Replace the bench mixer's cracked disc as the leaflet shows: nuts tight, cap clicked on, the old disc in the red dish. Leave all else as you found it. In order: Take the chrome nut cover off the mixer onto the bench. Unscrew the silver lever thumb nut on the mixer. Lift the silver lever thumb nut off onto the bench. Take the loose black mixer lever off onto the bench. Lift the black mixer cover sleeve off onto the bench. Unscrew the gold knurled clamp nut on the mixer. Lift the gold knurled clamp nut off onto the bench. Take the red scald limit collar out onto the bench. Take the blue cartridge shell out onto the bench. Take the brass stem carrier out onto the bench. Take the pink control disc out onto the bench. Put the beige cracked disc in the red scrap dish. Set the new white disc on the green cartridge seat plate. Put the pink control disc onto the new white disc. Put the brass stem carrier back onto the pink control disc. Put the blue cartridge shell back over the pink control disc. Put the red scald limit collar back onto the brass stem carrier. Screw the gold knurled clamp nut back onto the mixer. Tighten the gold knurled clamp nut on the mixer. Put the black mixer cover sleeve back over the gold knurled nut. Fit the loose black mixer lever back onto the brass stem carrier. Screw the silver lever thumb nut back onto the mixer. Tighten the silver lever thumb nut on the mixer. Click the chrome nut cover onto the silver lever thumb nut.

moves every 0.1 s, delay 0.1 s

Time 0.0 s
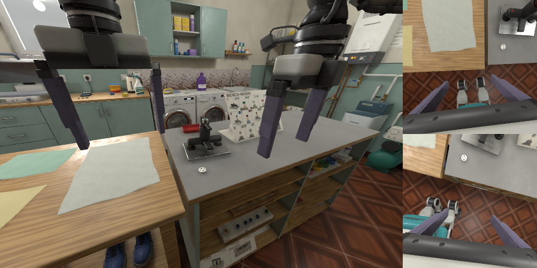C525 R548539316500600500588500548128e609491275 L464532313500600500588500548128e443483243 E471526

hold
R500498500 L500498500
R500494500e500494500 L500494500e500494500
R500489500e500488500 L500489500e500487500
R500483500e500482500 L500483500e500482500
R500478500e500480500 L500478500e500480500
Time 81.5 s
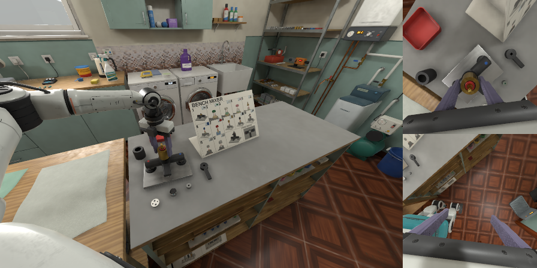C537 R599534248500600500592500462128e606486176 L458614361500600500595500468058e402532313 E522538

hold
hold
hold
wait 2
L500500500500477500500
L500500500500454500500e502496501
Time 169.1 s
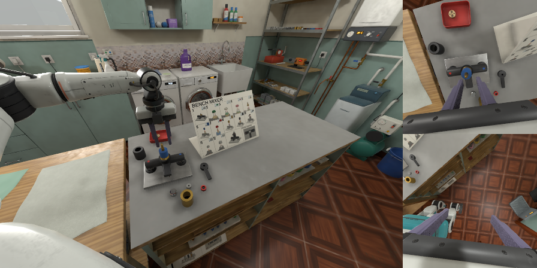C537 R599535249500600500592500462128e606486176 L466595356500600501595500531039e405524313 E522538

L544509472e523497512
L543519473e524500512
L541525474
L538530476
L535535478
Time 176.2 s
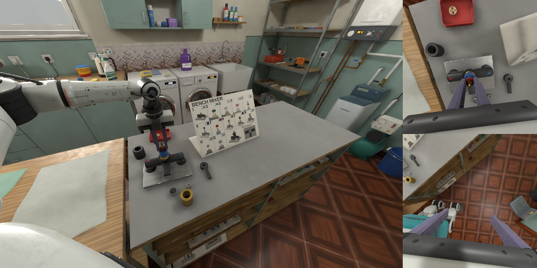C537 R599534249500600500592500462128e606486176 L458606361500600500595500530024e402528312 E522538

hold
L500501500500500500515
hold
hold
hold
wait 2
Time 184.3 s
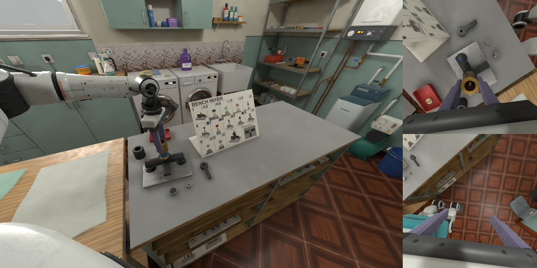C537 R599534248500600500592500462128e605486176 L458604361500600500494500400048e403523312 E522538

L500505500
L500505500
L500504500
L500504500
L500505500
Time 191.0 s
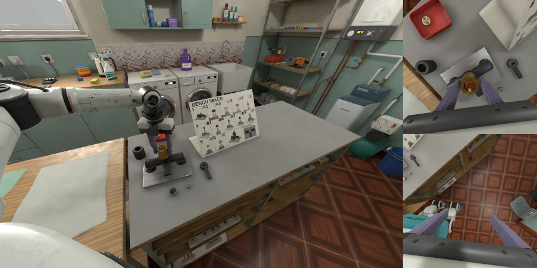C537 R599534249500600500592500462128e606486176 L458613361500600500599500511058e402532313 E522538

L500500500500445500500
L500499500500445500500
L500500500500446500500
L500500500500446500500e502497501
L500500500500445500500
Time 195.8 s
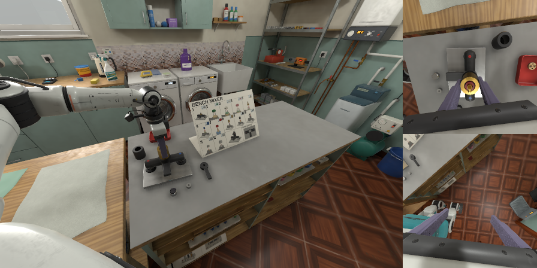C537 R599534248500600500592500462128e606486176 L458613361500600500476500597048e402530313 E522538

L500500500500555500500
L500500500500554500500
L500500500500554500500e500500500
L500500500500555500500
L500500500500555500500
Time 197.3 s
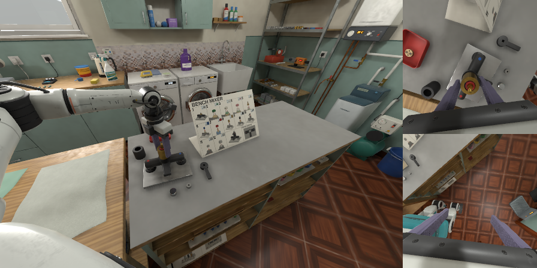C537 R599534249500600500592500462128e606486176 L458613361500600500579500439058e402532313 E522538

hold
hold
L500500500500477500500e502496501
L500500501500454500500
L500499501500446500500
L500500500500445500500
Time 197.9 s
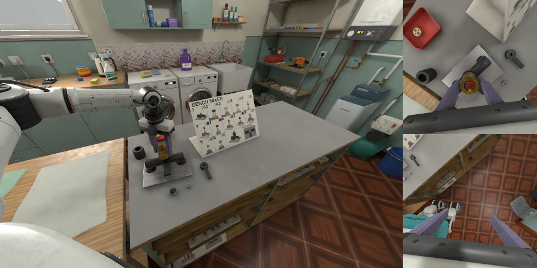C537 R599534249500600500592500462128e606486176 L458613361500600500599500490058e402532313 E522538

L500500500500445500500e502497501
L500500500500446500500
L500500500500446500500
L500500500500445500500
L500500500500445500500e501496500
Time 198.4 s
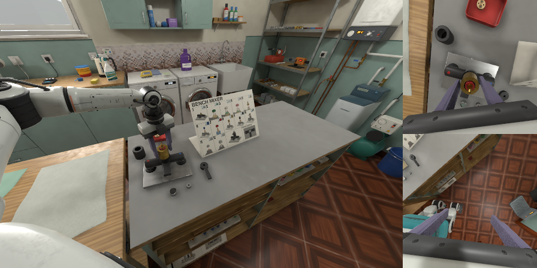C537 R599534249500600500592500462128e606486176 L458613361500600500559500581058e402531313 E522538

L500500500500446500500
L500500500501446500500
L500500500500446500500
L500500500500445500500
L500500500500445500500e501496500
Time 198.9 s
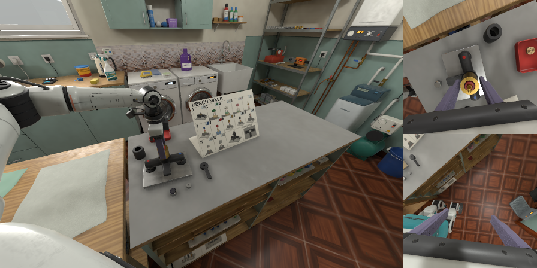C537 R599534249500600500592500462128e606486176 L458613361500600500460500592058e403530313 E522538

L500500500501446500500
L500500500501446500500
L500500500500446500500
L500500500500445500500e502497501
L500500500500445500500
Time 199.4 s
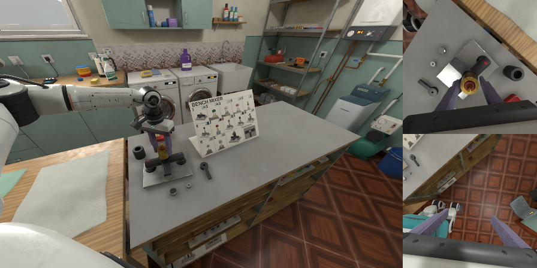C537 R599534248500600500592500462128e606486176 L458613361500600500401500512058e403529313 E522538

L500500500500446500500
L500500500500446500500
L500500500500446500500e501497500
L500500500500445500500
L500500500500445500500
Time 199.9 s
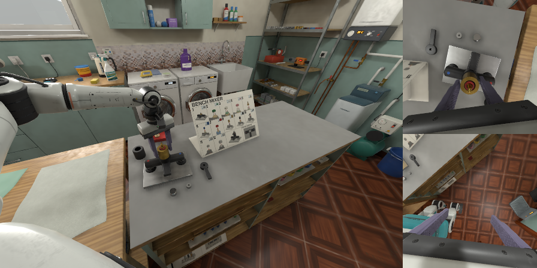C537 R599534249500600500592500462128e606486176 L458613361500600500439500420058e403528313 E522538

L500500500500446500500e502494500
L500500500500450500500
L500499500500469500500
L500500500499489501500
hold
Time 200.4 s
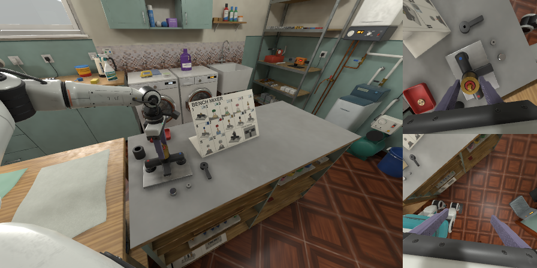C537 R599534249500600500592500462128e606486176 L458613361500600500505500400058e404526313 E522538

L500501500500500500479
hold
hold
hold
hold
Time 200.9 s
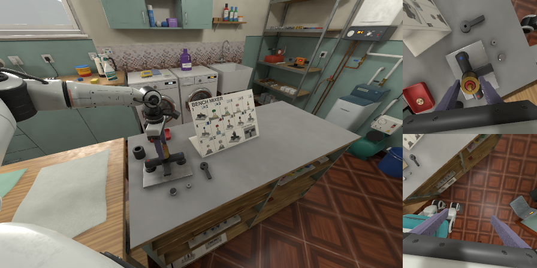C537 R599534249500600500592500462128e606486176 L458613361500600500505500400049e404526313 E522538

hold
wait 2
L500500500500523500500
L500500500500546500500
L500500500500554500500
L500500500500555500500
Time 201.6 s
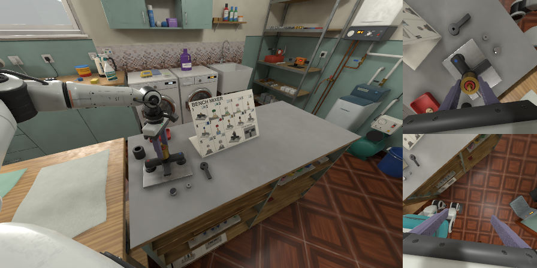C537 R599534249500600500592500462128e606486176 L458613361500600500461500408048e403527313 E522538

L500500500500555500500e498501499
L500500500500554500500
L500500500500554500500
L500500500500552500500
L500500500499540500500
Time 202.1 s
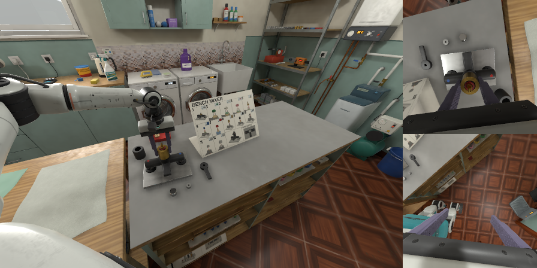C537 R599534248500600500592500462128e606486176 L458613361500600500401500486048e403529313 E522538

L500500500499526500500e501498500
L500500500500519500500
L500500500500518500500
L500500500500518500500
L500500500500520500500
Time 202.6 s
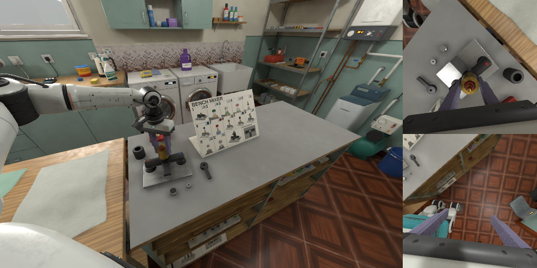C537 R599534249500600500592500462128e606486176 L458613361500600500406500533048e403529313 E522538

L500500500499533500500
L500500500499547500500
L500500500500553500500e500500500
L500500500500554500500
L500500500499555500500
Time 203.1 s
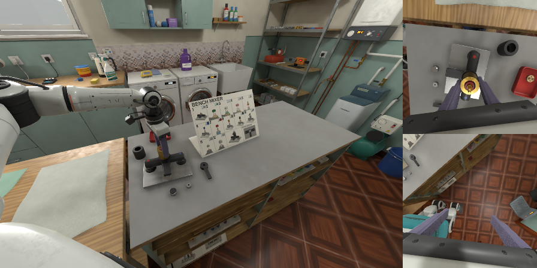C537 R599534249500600500592500462128e605486176 L458613361500600500456500590048e402530313 E522538

L499500500499555500500
L499500500499554500500e500500500
L499500500499552500500
L500500500499539500500
L500500500499525500500
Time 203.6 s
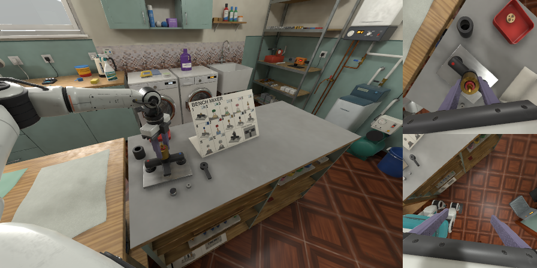C537 R599534249500600500592500462128e605486176 L458613361500600500552499586048e402531313 E522538

L499500500499520500500
L499500500500518500500
L499500501500518500500
L500500501500521500500
L500500501500533500500e503498502
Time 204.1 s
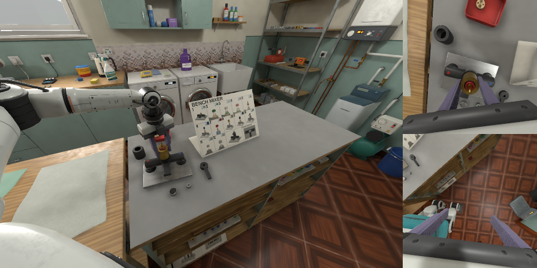C537 R599534249500600500592500462128e605486176 L458613361500600500580499560048e402532313 E522538

L500500501500547500500
L500500501500553500500
L500500501500554500500
L500500501500555500500
L500500501500551500510e502497501
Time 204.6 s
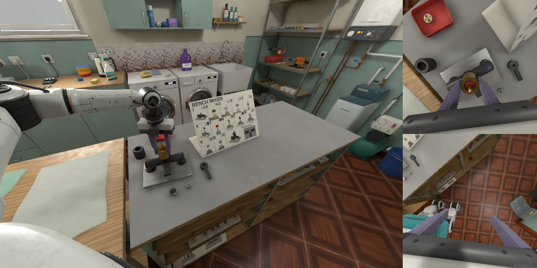C537 R599534249500600500592500462128e606486176 L458613361501600500596500474048e402533313 E522538

L500500501500531500500
L500500501500511500500
hold
hold
hold
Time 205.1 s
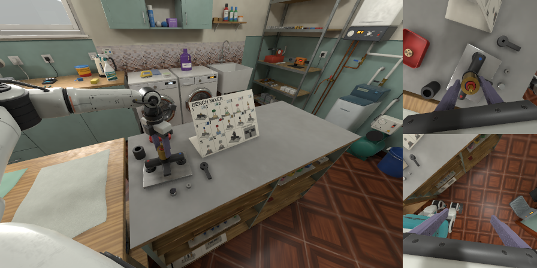C537 R599534249500600500592500462128e606486176 L458613361500600500579500439058e402531313 E522538

hold
L500500499500477501500
L500500499500454501500
L500500500500446500500
L500500500500445500500
L500500500500445500500
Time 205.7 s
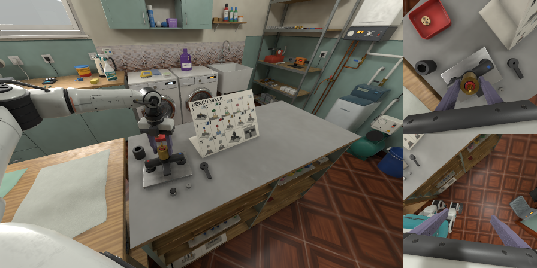C537 R599534249500600500592500462128e606486176 L458613361500600500599500511058e402532313 E522538

L500500500500446500500e501496500
L500500500500446500500
L501499500501445500500
L500500500500445500500
L500500500500446500500e501496500
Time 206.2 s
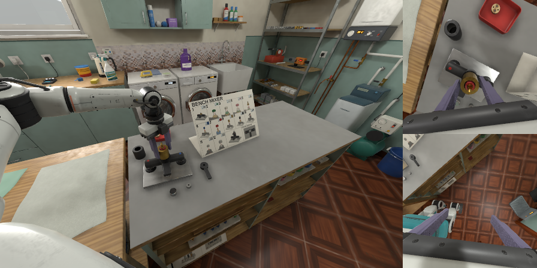C537 R599534249500600500592500462128e605486176 L458613361500600500541500591058e402531313 E522538

L500500500500446500500
L501499500501446500500
L500500500500445500500
L500500500500445500500
L500500500500446500500e501495500
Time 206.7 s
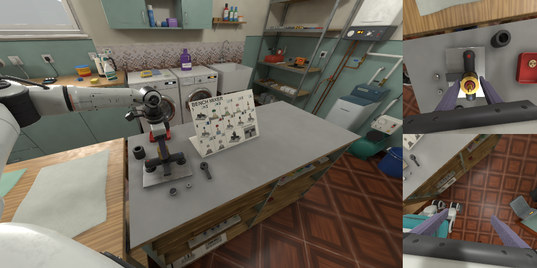C537 R599533249500600500592500462128e605486176 L458613361500600500442500581058e403530313 E522538

L500500499500446500500
L500500500501445500500
L500501500500445500500
L500500500500446500500
L500500500500446500500e501496500
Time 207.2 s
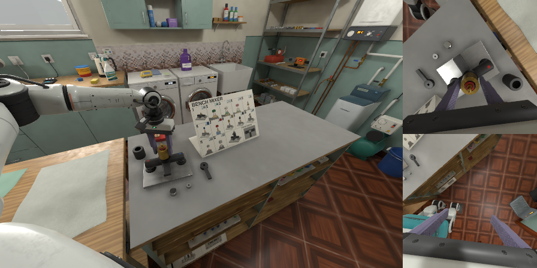C537 R599534248500600500592500462128e606486176 L458613361500600500400500491058e403529313 E522538

L500500500500446500500
L500499500500445500500
L500500500500445501500
L500500500500446501500
L500500500500446500500e501497500
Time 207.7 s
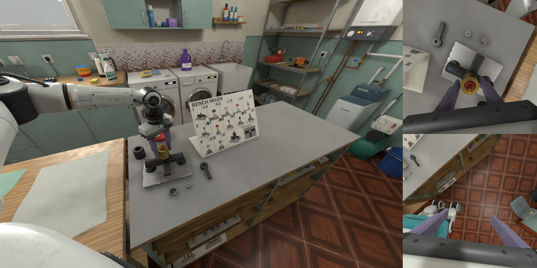C537 R599534248500600500592500462128e606486176 L458613361500600500457500410058e403528313 E522538

L500500500500449500500
L500500500500469500500
L500500500500489500500
hold
L500500500500500500478
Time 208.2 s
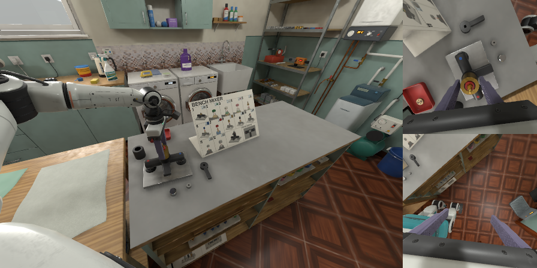C537 R599534249500600500592500462128e606486176 L458613361500600500505500400058e403527313 E522538

hold
hold
hold
hold
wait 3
L500500499500523500500
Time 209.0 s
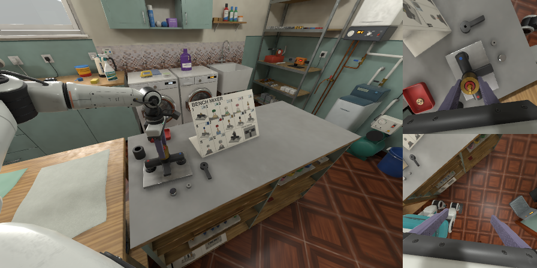C537 R599534248500600500592500462128e606486176 L458613361500600500505500400048e403527313 E522538

L500500499500547500500e500500500
L500500499500554500500
L500500500500554500500
L500500500500555500500
L500500500500555500500e500500500
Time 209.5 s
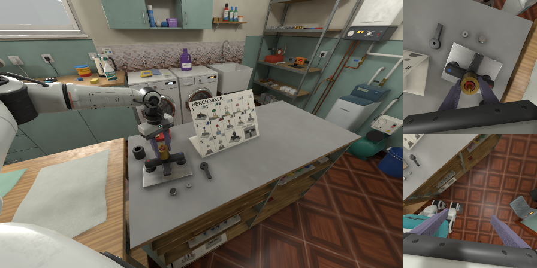C537 R599534249500600500592500462128e606486176 L458613361500600500420500440048e403528313 E522538

L500500500500554500500
L500500500500554500500
L500500500500555500500
L500500500500555500500
L500500500500555500500e501500501
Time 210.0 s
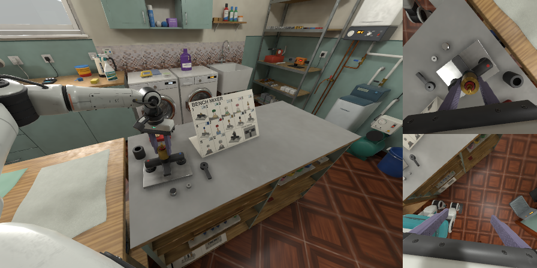C537 R599534248500600500592500462128e606486176 L458613361500600500408500538048e402530313 E522538

L501500500500552500500
L501500500500539500500
L501500500500525500500
L501500500500519500500
L501500500500518500500
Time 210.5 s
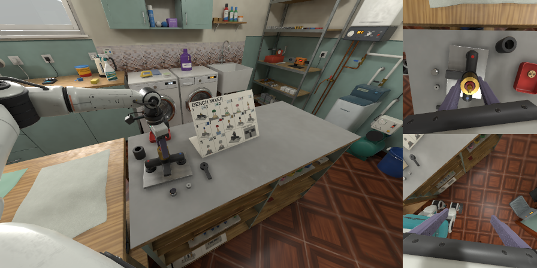C537 R599534248500600500592500462128e606486176 L458614361500600500451500587048e402530313 E522538

L501500500500518500500
L501500500500521500500
L501500500500534500500
L501500500500547500500e502498501
L501500499500553500500
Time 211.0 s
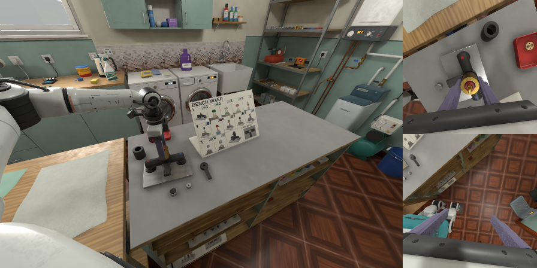C537 R599534249500600500592500462128e606486176 L458614361500600500507500600048e402530313 E522538

L501500499500552500500
L501500499500539500500
L501500499500525500500
L501500499500519500500
L501500499500518500500
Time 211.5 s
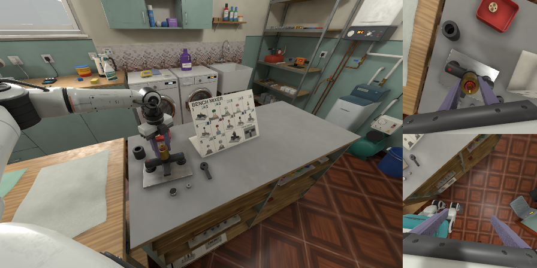C537 R599534248500600500592500462128e606486176 L458613361500600500567500574048e402531313 E522538

L501500499500518500500
L501500499500521500500
L501500499500534500500e501497500
L501500499500547500500
L501500499500553500500
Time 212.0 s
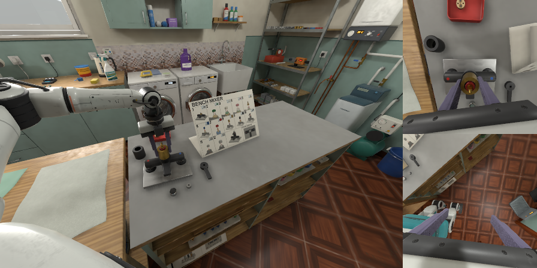C537 R599533248500600500592500462128e605486176 L458613361500600500597500525048e402531313 E522538

L500500499500554500500
L500500499500555500500
L500500499500551500510
L500500499500531500500e500499500
L500500499500511500500
